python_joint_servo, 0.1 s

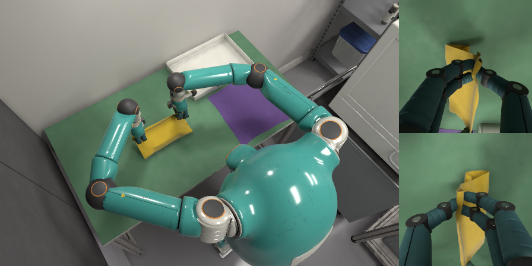R joints 96 19 -70 69 86 -92 -110, 490 59 103, 0 -1 -100, -100 2 0, 0, tips 0 -17 143, 12 4 144, -12 -5 144. L joints 82 66 -68 96 -88 88 47, 486 255 102, -1 0 -100, 100 -1 -1, 0, tips 0 20 143, 12 7 143, -12 7 143. Torso joints 480. Base. Camera -69 371 1201, 36 -27 -89, -57 -82 2
right.servo_j([1.671, 0.330, -1.221, 1.200, 1.503, -1.605, -1.924])
right.gripper.move(0.000)
right.move_thumb(0.000, -0.017, 0.143)
right.move_index(0.012, 0.004, 0.144)
right.move_middle(-0.012, -0.005, 0.144)
left.servo_j([1.430, 1.146, -1.192, 1.679, -1.533, 1.533, 0.829])
left.gripper.move(0.000)
left.move_thumb(0.000, 0.020, 0.143)
left.move_index(0.012, 0.007, 0.143)
left.move_middle(-0.012, 0.007, 0.143)
torso.move(0.480)
base.move(0.000, 0.000, 0.000)

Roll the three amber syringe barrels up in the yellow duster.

right.servo_j([1.654, 0.291, -1.235, 1.092, 1.476, -1.570, -1.999])
right.move_thumb(0.000, -0.012, 0.142)
right.move_index(0.012, 0.005, 0.144)
right.move_middle(-0.012, -0.008, 0.142)
left.servo_j([1.414, 1.095, -1.208, 1.592, -1.567, 1.505, 0.786])
left.move_thumb(0.000, 0.018, 0.142)
left.move_index(0.012, 0.008, 0.143)
left.move_middle(-0.012, 0.008, 0.142)
